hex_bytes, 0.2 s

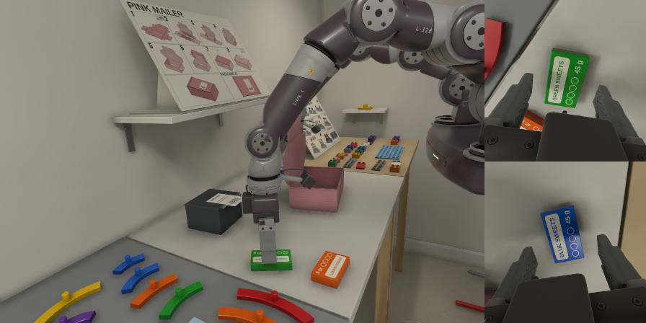R 172 315 1149, -15 99 7, 41 -1 91, 80. L 27 334 546, 0 100 0, 7 0 100, 80. Base. Camera 1181, -2 27 96, 100 8 0

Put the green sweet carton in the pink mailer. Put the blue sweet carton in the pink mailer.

83680089F800800800278805800803800800800257800800800
